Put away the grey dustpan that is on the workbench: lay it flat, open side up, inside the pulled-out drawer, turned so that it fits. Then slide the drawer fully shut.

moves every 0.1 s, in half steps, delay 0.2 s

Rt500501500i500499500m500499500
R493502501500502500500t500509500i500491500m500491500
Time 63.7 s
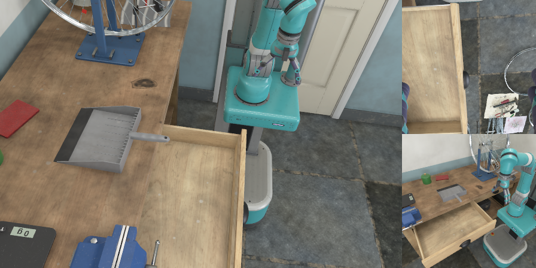C549 R572675465500600500599500488106t500437622i510562623m490562623e574644526

R484506503499506498500t500512500i500488500m500488500
R467510507496514498500t500511500i500489500m500489500
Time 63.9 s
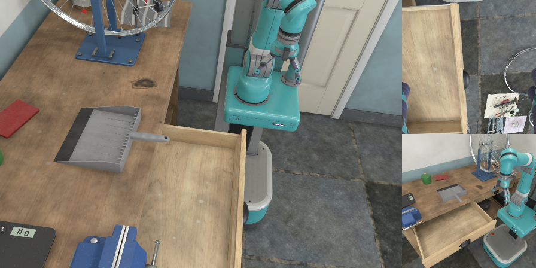C549 R572675465500600500599500488106t500437622i510562623m490562623e574644526

R449516510494522499500t500508499i500490499m500490499
R433522513492528499500t500507499i500490499m500490499
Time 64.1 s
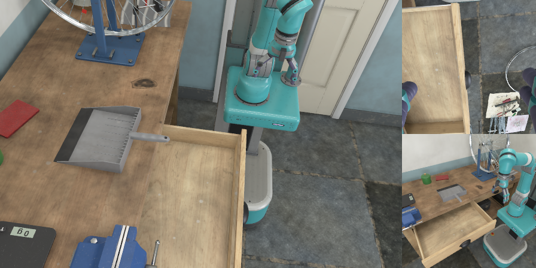C549 R569676465501600499599499485092t500446623i510553624m490553624e574644526

R420526513492532499500t500506500i500489500m500489500
R415526515490534498500t500506500i500488500m500488500
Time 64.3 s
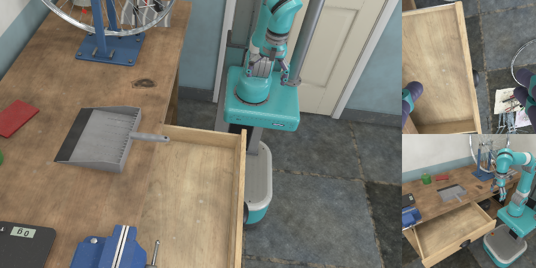C549 R563678466501600497597498476082t500451622i510547623m490547623e574643529

R413528517489534499500t500507500i500488500m500488500
R413528517490536500500t500508500i500488500m500488500
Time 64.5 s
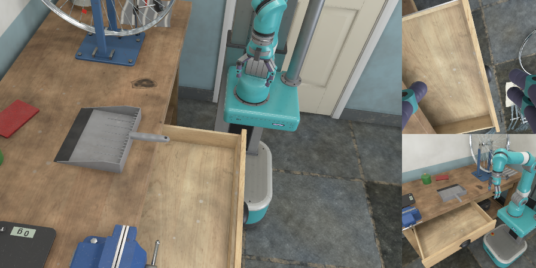C549 R554681468502600493593496464072t500454622i510541623m490541623e573643531

R413528517492536499500t500508500i500489500m500489500
R415528515492536499500t500508500i500495500m500495500
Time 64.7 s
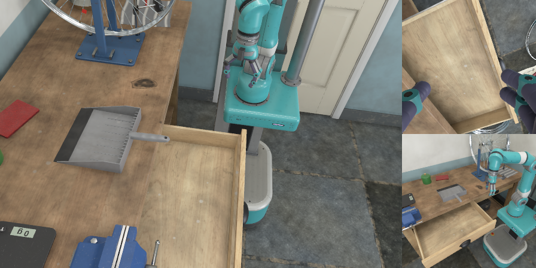C549 R545684470501599488588493453061t500458622i510534623m490534623e573643533

R415528515492536499500t500508500i500496500m500496500
R413528517490536498500t500510500
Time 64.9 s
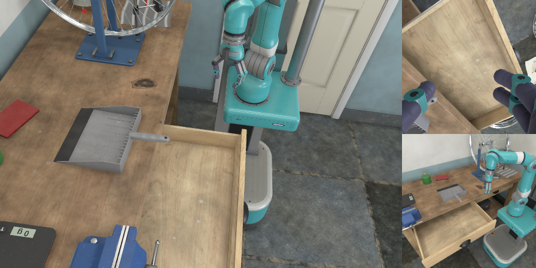C549 R535687471501599485580491441051t500463622i510528623m490528623e573643533

R412530515490536498500t500504499i500495499m500495499
R412532515490534498500t500514497i500487497m500487497
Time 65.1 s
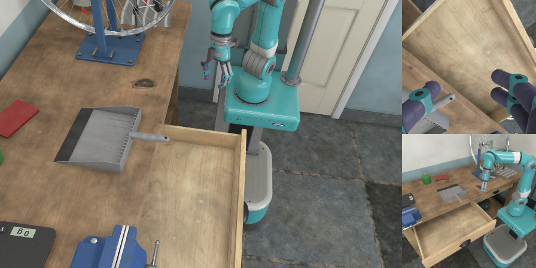C549 R526690473500598482572488431045t500467622i510526623m490526623e571643531

R413534514491534495500t500504500i500498500m500498500
R415534515489534493500t500513497i500493498m500493498
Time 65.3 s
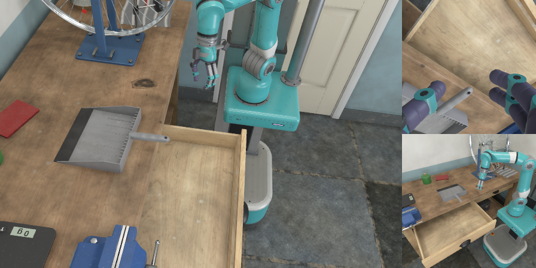C549 R517693475498598478562484423038t500472622i510524623m490524623e569644530

R413534517488534492500t500497501i500506501m500506501
R413536517488534492500
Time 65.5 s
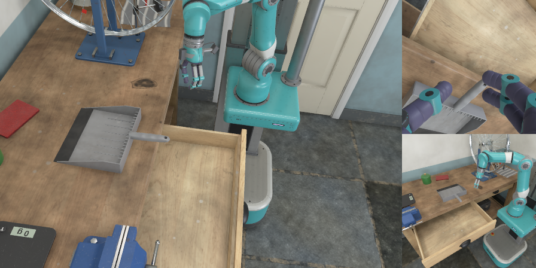C549 R507697476498597475551479417028t500477621i510519622m490519622e564644528

R412538515490534490500
R413536514490534490500t500497501i500503501m500503501
